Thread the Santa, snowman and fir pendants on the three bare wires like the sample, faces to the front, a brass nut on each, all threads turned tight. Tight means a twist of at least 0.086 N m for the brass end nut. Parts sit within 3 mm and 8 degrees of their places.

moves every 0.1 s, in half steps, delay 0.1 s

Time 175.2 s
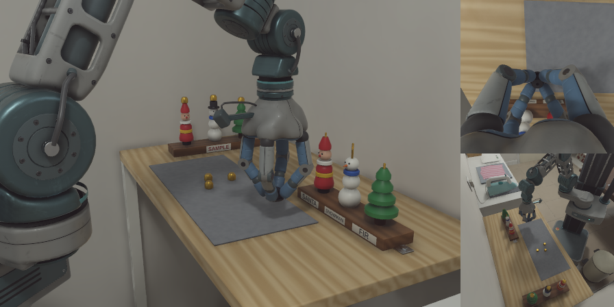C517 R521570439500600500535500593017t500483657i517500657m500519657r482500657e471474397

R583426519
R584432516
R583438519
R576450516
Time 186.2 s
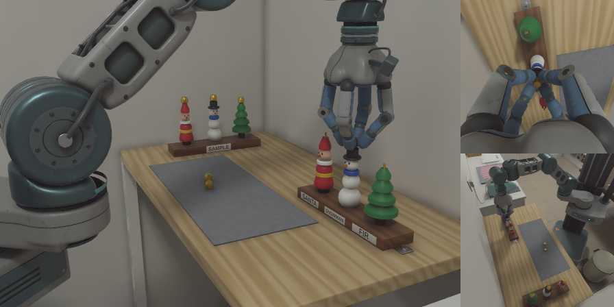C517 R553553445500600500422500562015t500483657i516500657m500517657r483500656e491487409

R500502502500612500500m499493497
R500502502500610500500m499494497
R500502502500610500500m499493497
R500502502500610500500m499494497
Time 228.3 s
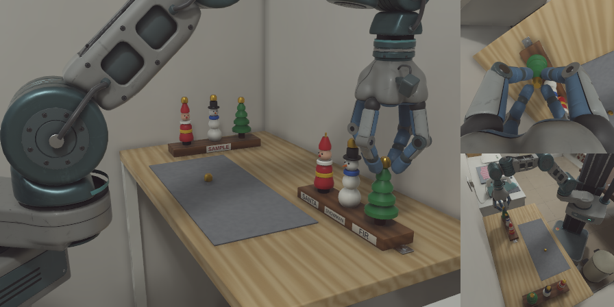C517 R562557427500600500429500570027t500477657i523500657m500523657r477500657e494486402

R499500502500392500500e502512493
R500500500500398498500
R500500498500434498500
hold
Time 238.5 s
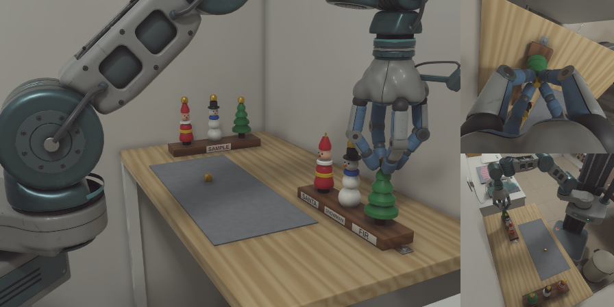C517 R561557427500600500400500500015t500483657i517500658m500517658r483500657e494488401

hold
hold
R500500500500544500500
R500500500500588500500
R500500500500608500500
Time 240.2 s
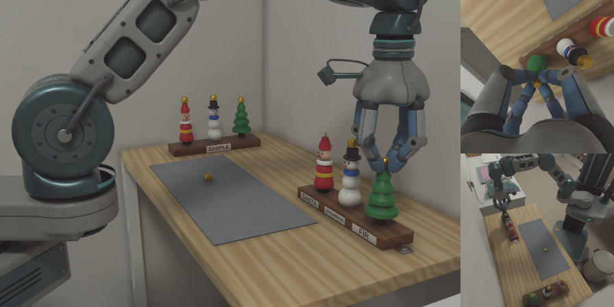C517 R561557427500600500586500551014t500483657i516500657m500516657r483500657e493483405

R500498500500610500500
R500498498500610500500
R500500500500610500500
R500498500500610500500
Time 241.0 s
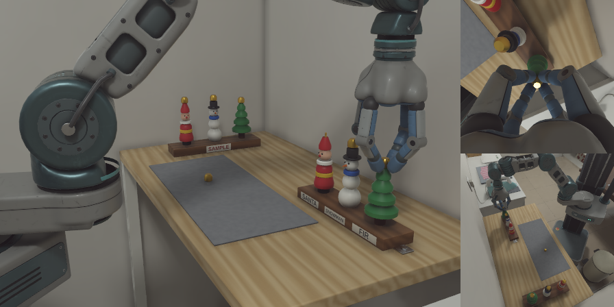C517 R562557427500600500549500413014t500483657i516500657m500516657r483500657e492482409

R500498500500610500500e497500505
R500498500500610500500
R500498500500610500500
R498498500500610500500
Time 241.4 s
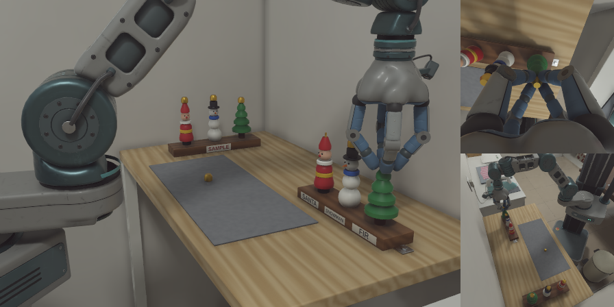C517 R562557427500600500481500402014t500483657i516500657m500516657r483500657e492482411

R498498500500602500500t500505498i491500496m500491496r508500496
R498498500500564500500t500502500i497500499m500497499r503500499
R500498500500524500500t500499500i501500500m500501500r499500500
R500500500500504500500t500497500i503500500m500503500r497500500
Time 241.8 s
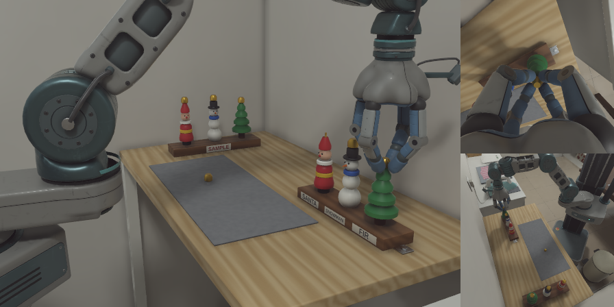C517 R561557427500600500423500436015t500483658i517500658m500517658r483500657e491482413

Rt500495499i505500499m500505499r495500499
Rr496500500
Ri504500500m500503500
hold
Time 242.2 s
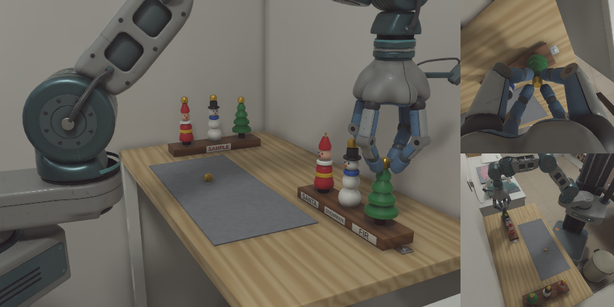C517 R561557427500600500423500436024t500478657i521500657m500521657r478500657e491482413

hold
Rt500499501m500501500
hold
Rr499500500
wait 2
R500498500500456500500
R500498500500412500500
R500500500500392500500
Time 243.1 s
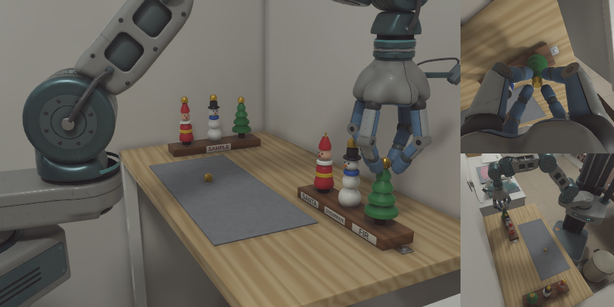C517 R562557427500600500431500428027t500477658i523500658m500523657r477500657e491482413

R498500500500390500500e502500483
R498500500500390500500
R500500498500390500500
R500500502500390500500
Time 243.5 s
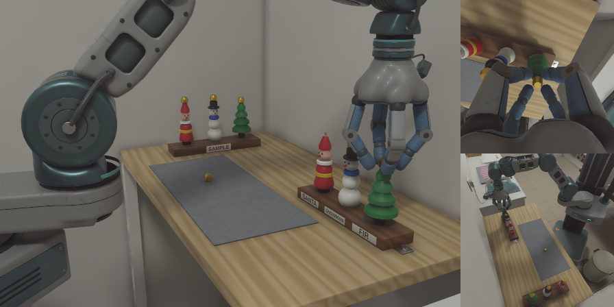C517 R561557427500600500502500400027t500477658i523500658m500523657r477500657e492482410

R500500502500390500500
R500500498500390500500
R500500500500390500500
R500500500500390500500
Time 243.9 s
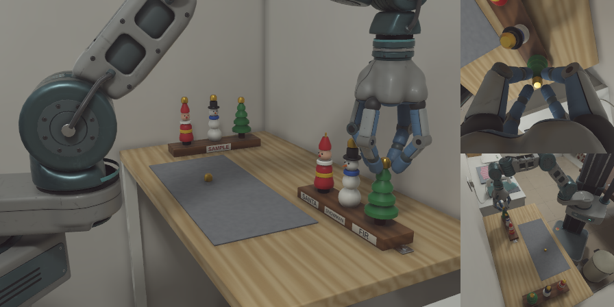C517 R561557427500600500573500432027t500477658i523500658m500523657r477500657e492482408

R500500500500390502500e506508484
R500500500500390502500
R500500500500390500500
R500498502500390500500
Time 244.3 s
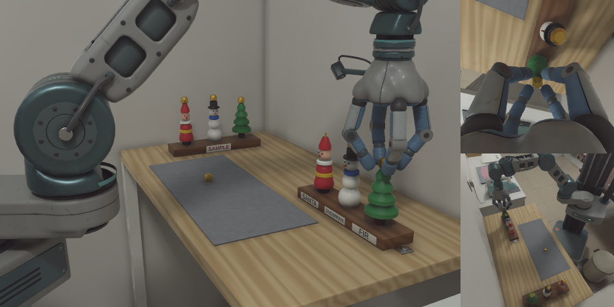C517 R561557427500600500600500505027t500477658i523500658m500523657r477500657e493483406

R500498500500392500500
R500500498500392500500
R500500500500390500500
R500500502500390500500e503510489
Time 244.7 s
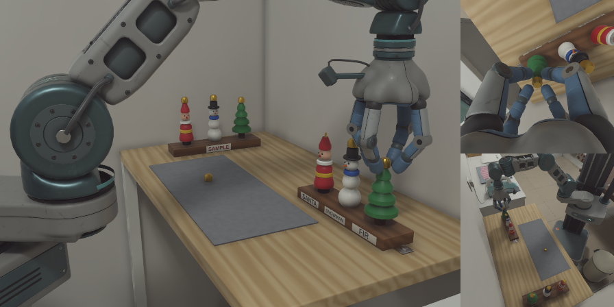C517 R561557427500600500573500568027t500477658i523500658m500523657r477500657e493484404

R500500500500390500500
R500500498500390500500
R500500500500390500500
R500500502500390500500
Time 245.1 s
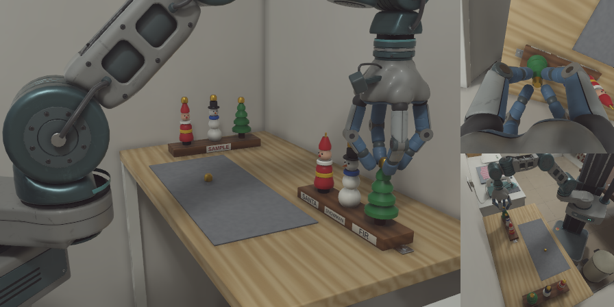C517 R561557427500600500502500600027t500477658i523500658m500523657r477500657e494485402

R500500500500390500500
R500500500500390500500
R498500500500390500500
R500500500500390500500e498510490
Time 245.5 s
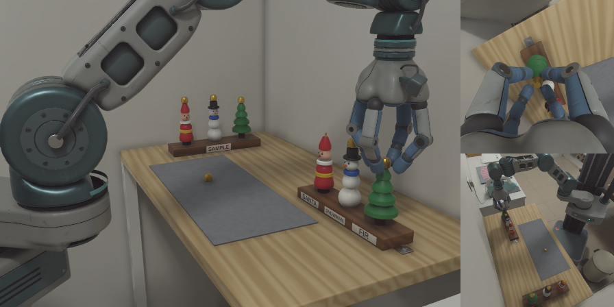C517 R562557427500600500423500563027t500477658i523500658m500523657r477500657e494486402

R500498498500398500500
R500500500500436500500
R500500502500476500500
hold
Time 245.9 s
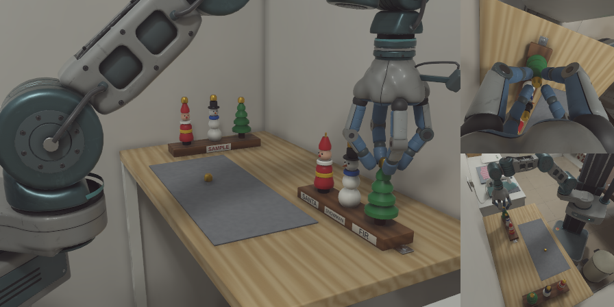C517 R562557427500600500400500502027t500477658i523500658m500523657r477500657e495488401

Rt500506500i495500500m500496500r505500500
hold
R498500500t500506500i495500500m500496500r505500500
Rt500506500i495500500m500496500r505500500
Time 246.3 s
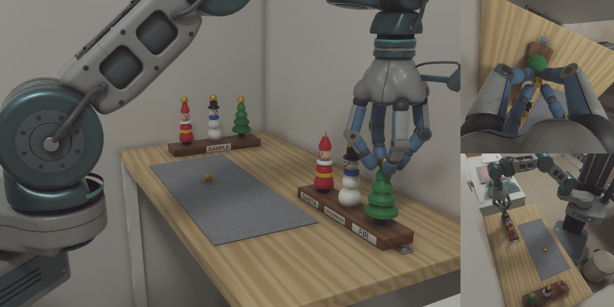C517 R562557427500600500400500500023t500479658i521500658m500521657r479500657e495488401

Rt500501500i495500500m500496500r505500500
Ri499500500m500496500r501500500
Rt500506497i493500497m500495498r506500497
Rt500515493i482500490m500485491r517500490
Rt500521489i472500483m500475484r527500483
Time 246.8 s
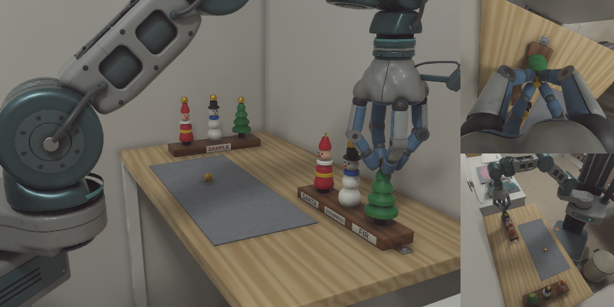C517 R561557427500600500400500500016t500482658i517500658m500517658r483500658e494488401

Rt500522487i470500480m500473482r529500481
Rt500521488
Ri471500481
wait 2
R498498500500544500500
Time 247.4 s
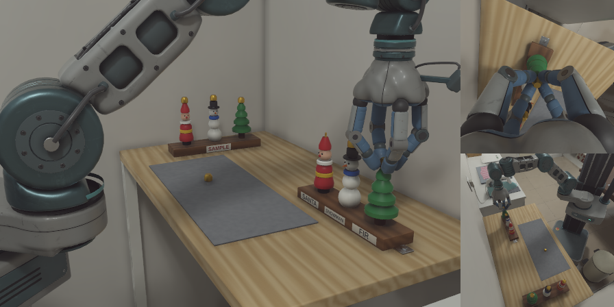C517 R562557427500600500400500500012t500485657i515500657m500516657r484500657e495488401

R498498500500588500500
R500498500500608500500
R500498500500610500500e498496500
R500498500500610500500
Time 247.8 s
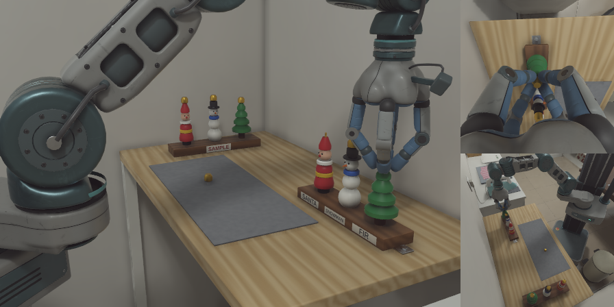C517 R562557427500600500412500548012t500485657i515500657m500516657r484500657e494487401

R500498500500610500500
R500498500500610500500
R500498500500610500500
R500498500500610500500
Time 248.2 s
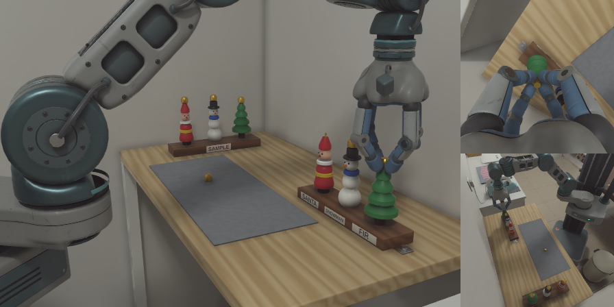C517 R561557427500600500473500596012t500485657i515500657m500516657r484500657e494485402

R500498500500610500500e497496503
R500498500500610500500
R500498500500610500500
R500498500500610500500
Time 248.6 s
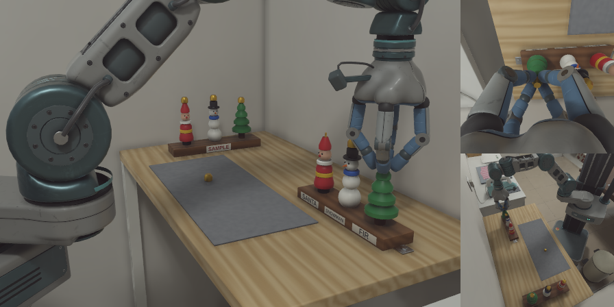C517 R561557427500600500550500586012t500485657i516500657m500516657r484500657e494484404

R500498500500610500500
R500498500500610500500e497496505
R500498500500610500500
R500498500500610500500
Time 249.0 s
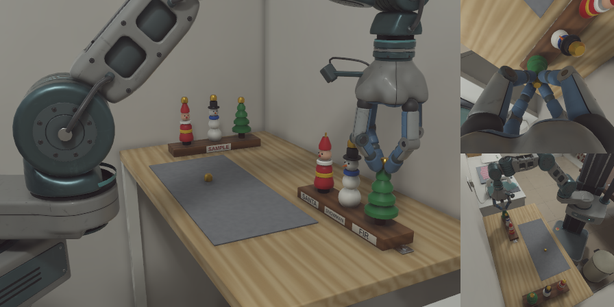C517 R561557427500600500597500524012t500485657i515500657m500516657r484500657e493483406

R500498500500612498500
R500498500500612498500
R500498500500610500500
R500498500500610500500e499500504
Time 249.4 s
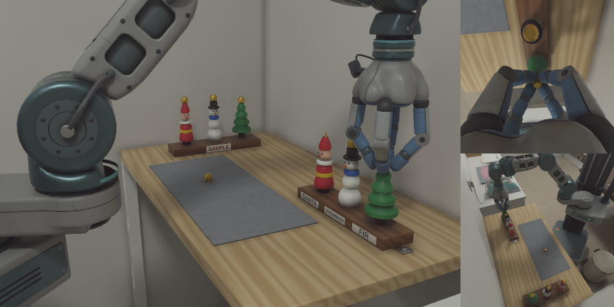C517 R561557427500600500585500447012t500485657i515500657m500516657r484500657e492482408

R500498500500610500500
R500498500500610500500
R500498500500610500500
R500498500500610500500
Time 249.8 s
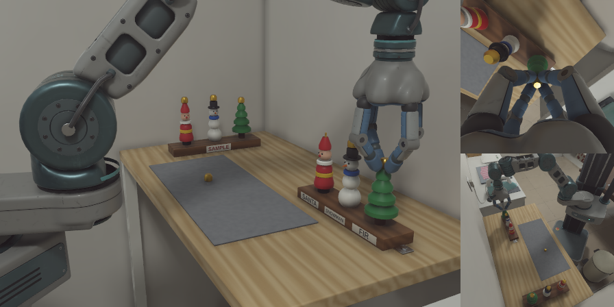C517 R562557427500600500521500402012t500485657i515500657m500516657r484500657e492482409

R500498500500610500500
R500498500500610500500
R498498500500604498500
R498498500498568499500
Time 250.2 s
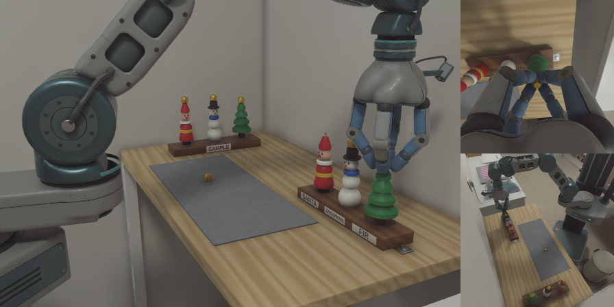C517 R562557427500600501445500416012t500485657i515500657m500516657r484500657e492482412

hold
hold
hold
Rt500520489i471499481r528499482
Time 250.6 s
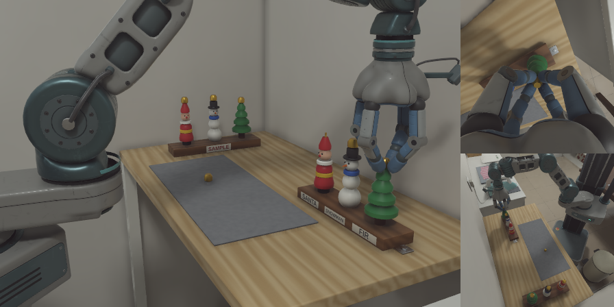C517 R562557427500600500423500436012t500485657i516500657m500516657r484500657e491481414

hold
R498496500i471499480r528499482
Ri471499480r528499482
Ri471499480r528499482
Ri471499481r528499482
Ri471499481r528499482
Ri471499481r528499482
Ri471499480r528499482
Ri471499480r528499482
Ri471499480r528499482
Ri471499480r528499482
Ri471499480r528499482
Ri471499480r528498482
Ri471498480r528498482
Ri471498480r528498482
R498496500500506500500i471498480r528498482
R498496500500528500500i471498480r528498482
R498496500500550500500i471498480r528498482
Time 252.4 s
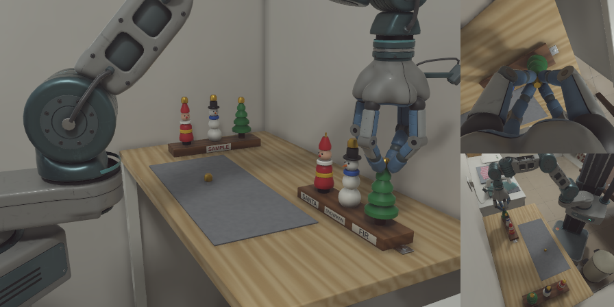C517 R562557427500600500422500437012t500485658i515500657m500516657r484500657e491481414

R498496500500540500500i471498480r528498482
Ri471498480r528498482
Ri471498480r528498482
Ri471498480m500473482r528498482
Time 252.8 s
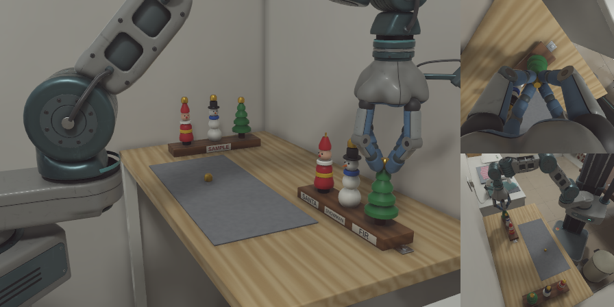C517 R562557427500600500410500457012t500485658i515500657m500516657r484500657e491482415

Ri471498480r528498482
Ri471498480r528498482
Ri471498480r528498482
Ri471498480r528498482
Ri471498480r528498482
Ri471498480r528498482
Ri471498480r528498482
Ri471498480r528498482
Ri471498480r528498482
Rt500516492i476498485m500478487r523498487
Rt500506497i490499495m500491496r509499496
Rt500499500i501500500m500501500r499500500
Rt500497500i503500500m500503500r497500500
Rt500496500i504500500m500505500r495500500
Rt500494499i506500499m500507499r494500499
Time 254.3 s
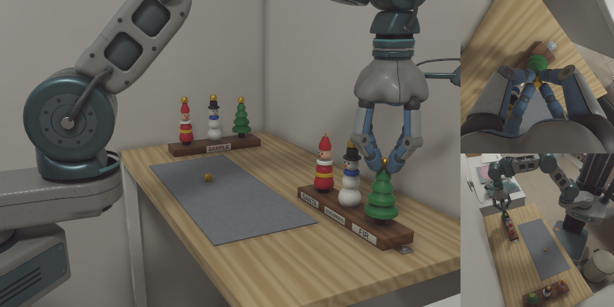C517 R561557427500600500410500457018t500482658i519500658m500518657r482500657e491482415

Rm500504500r496500500
Ri503500499
R500500498500496500500t500499500i501500500m500500501
R500500498500460500500e502498485
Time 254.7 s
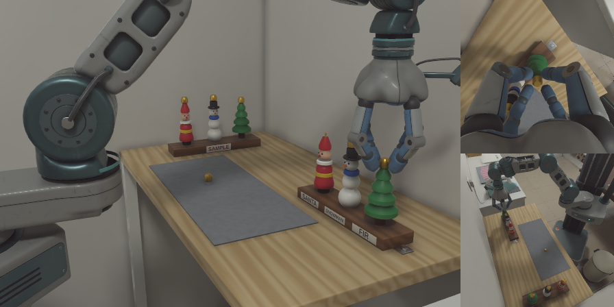C517 R561556427500600500410500457028t500476657i523500657m500523657r477500657e491482415

R500500500500418500500t500501500
R500500498500396502500
R500500502500390500500
R500500502500388500500i499500500
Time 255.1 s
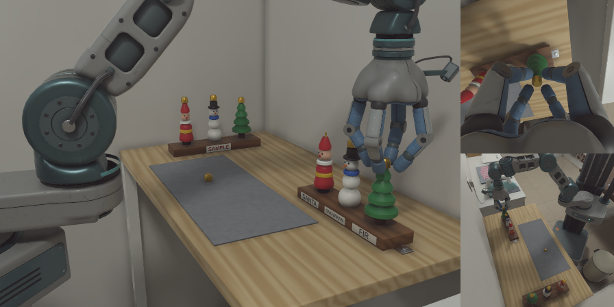C517 R561557427500600500448500414027t500477657i524500657m500523658r477500657e491481412

R500498498500390500500
R500498500500390502500
R500500500500394502500
R500502500500430500500
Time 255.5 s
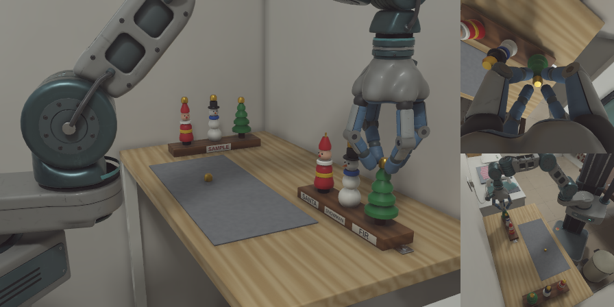C517 R561556427500600500526500403027t500477657i523500657m500523658r477500657e492482410

R500500500502472500500
hold
R500500498500500500500t500504500i496500500m500495500r504500500
hold
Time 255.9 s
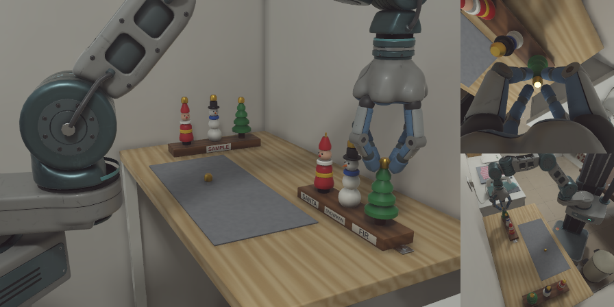C517 R561556427500600500546500411027t500477657i523500657m500523658r477500657e492482409

Rt500504500i496500500m500495500r505500500
Rt500504500i495500500m500495500r505500500
Rt500504500m500494500r505500500
Rt500505500i501500500m500500499r505500500
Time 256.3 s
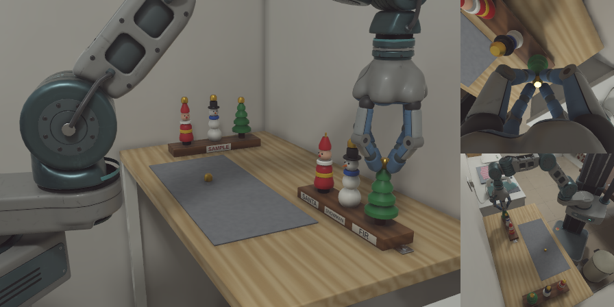C517 R561557427500600500546500411017t500482657i518500658m500518658r483500657e492481409

Rt500503499i495500498m500494497r505500498
Rt500510494i483500491m500482490r515500491
Rt500513492i477500487m500476487r521500487
Rr520500488
Ri479500488
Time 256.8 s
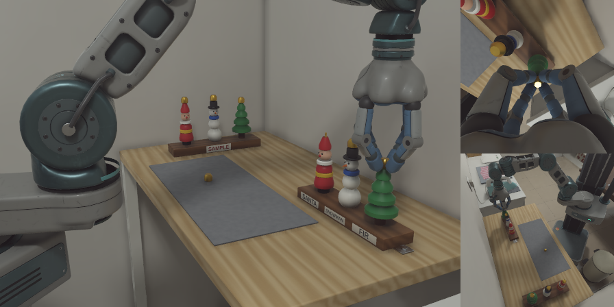C517 R561557427500600500546500411013t500485657i517500657m500516658r485500657e492482409

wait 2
R500498500500538500500
R500498500500576500500
R500498500500592500500e499500504
R500498500500594500500t500513492i476500486m500475485r522500486
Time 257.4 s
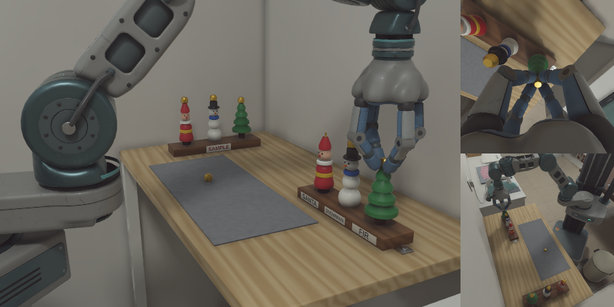C517 R561557427500600500514500401013t500485656i517500657m500517658r485500657e492481410

R500498498500594500500t500512494i479500488m500477487r520500488
R500500500500596500500t500514492i477500486m500476485r522500486
R500500500500594500500t500512494i478500488m501478487r519500489
R500500500500588500500t500513493i478500487m501477487r520500488
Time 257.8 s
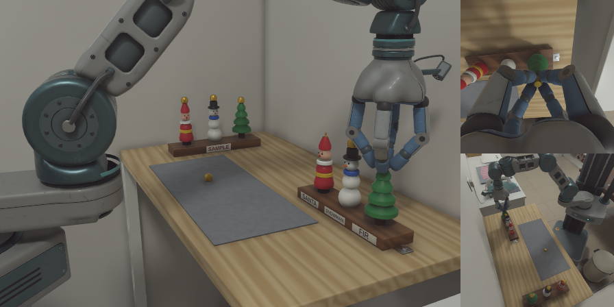C517 R561557427500600500448500414013t500484656i517500657m500516657r485500657e491481412

R500500498500558500500t500515492i474500485m501475485r522500487
Rt500517491i472500483m501472483r525500484
Rt500517490i471500481m501471481r526500483
Rm501471481
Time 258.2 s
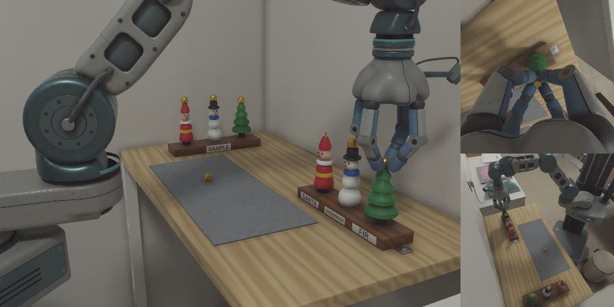C517 R561557427500600500423500436012t500484656i517500657m500516657r485500656e491482413

Rm501472481
Rt500509496i484500492m500485492r514500493
Rt500500501i500500501m500500501r499500500
Rt500498500i502500500m500502500r498500500
R500500500500502500500t500496500i504500500m500504500r496500500
Rt500492499i508500499m500510499r491500500
R500500500t500491500r490500500
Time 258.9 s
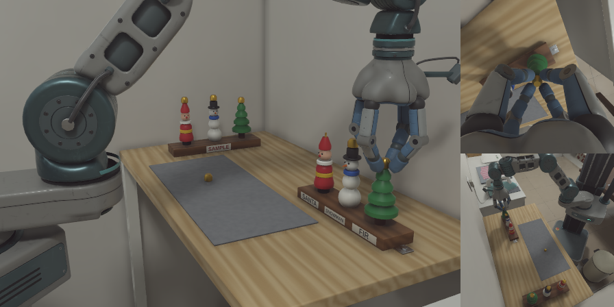C517 R561557427500600500423500436019t500480657i520500658m500519658r482500657e491482413

Rt500494500r493500500
Rt500498500i502500500
R500488500m500501500
R500468502
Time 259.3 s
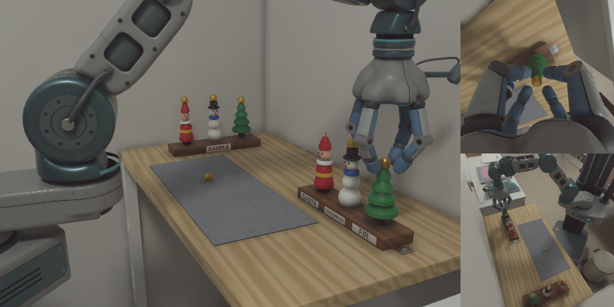C517 R561556427500600500423500436035t500473657i526500657m500527657r474500657e491482413

R488452511500490500500t500501500i497500499m500497499r503500499
R468444528500474500500t500507497i487500495m500487495r512500495
R446454548500456500500t500502499i495500498m500495498r504500498e457468509
R429476563500440500500t500508496i487500494m500487494r513500494e445464511
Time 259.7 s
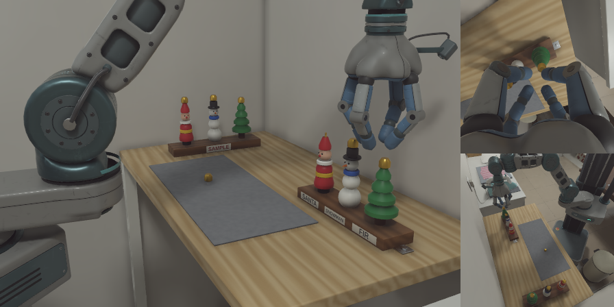C517 R557547431500600500431500427025t500477656i520500655m500521655r480500655e488479414

R420500569500428500500t500499501i501500501m500501501r498500501e442468514
R417514572500420500500t500505498i493500497m500493497r507500497e446474515
R419522571498414500500t500496504i509500505m500509505r491500505e452480514
R420526569499408502500t500500501i500500501m500500501r500500501
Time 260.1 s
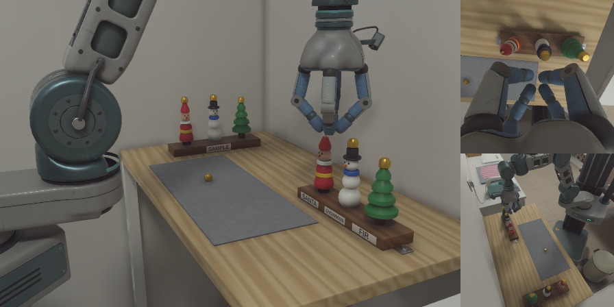C517 R541547446501600500478500402016t500480654i515500653m500515653r484500653e476472417

R421532571500406502500t500496503i509500504m500509504r492500504
R421534571500404502500
R422536569500402500500r495500502
R424540568500402500500t500499500
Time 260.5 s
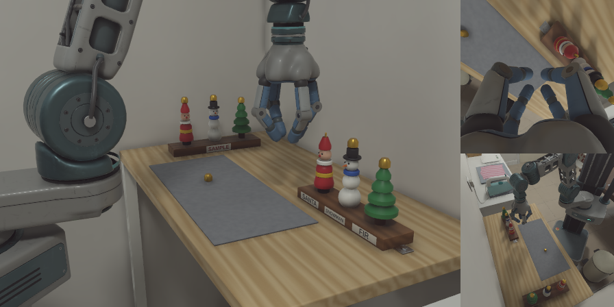C517 R524554461500600499546499411028t500476658i523500657m500523657r477500657e468469420

R424542566500404502500
R424542566500406502500
R425544566500410502500
R424546566500414502500
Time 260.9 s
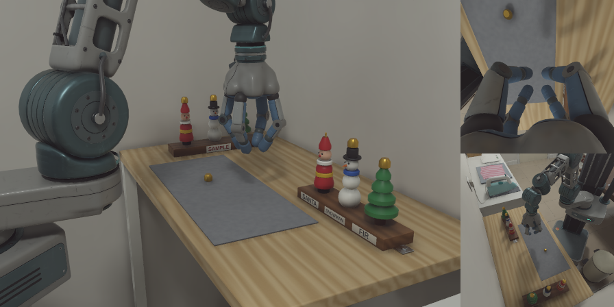C517 R508563475500600499592500462030t500476657i524500657m500524657r476500657e464469426

R427548563500422500500
R434546557502432500500
R443542551502446500500e496514534
R453536542500458502500
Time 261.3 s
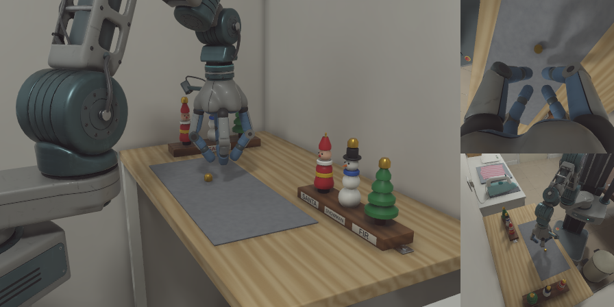C517 R494573488500600500599500515030t500476657i524500657m500524657r476500657e461471434

R466530529500472502500
R478524520
R488514511502496500500
R495506503
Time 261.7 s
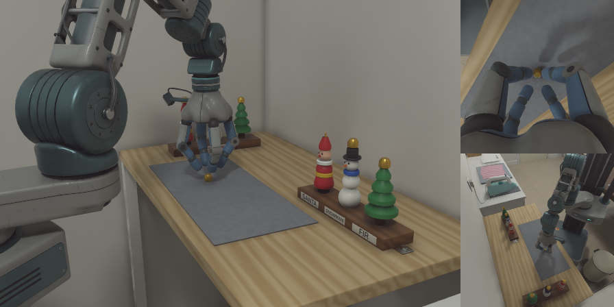C517 R487579494500600500595500532030t500476657i524500657m500524657r476500657e461474440

hold
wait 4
R502500500
hold
R502502500
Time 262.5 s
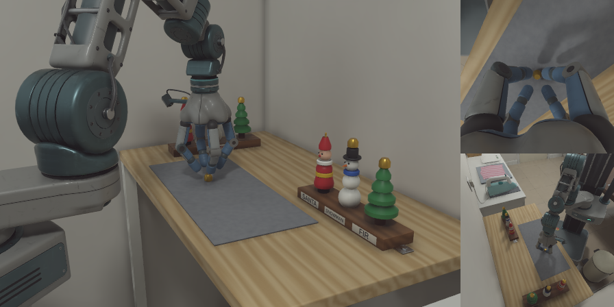C517 R487579494500600500595500532030t500476657i524500657m500524657r476500657e460474440

hold
hold
hold
R500514500
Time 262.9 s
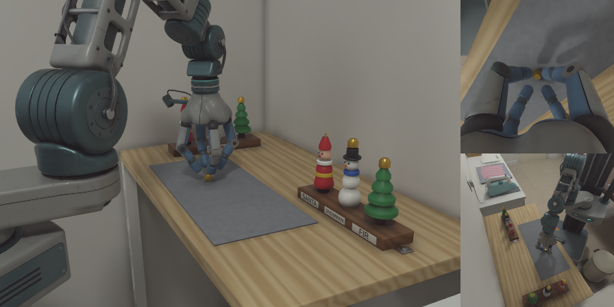C517 R487579494500600500595500532030t500476657i524500657m500525657r476500657e461474441

R500528500
R500530500
R500524500t500505500i495500500m500495500r504500500
R500512500
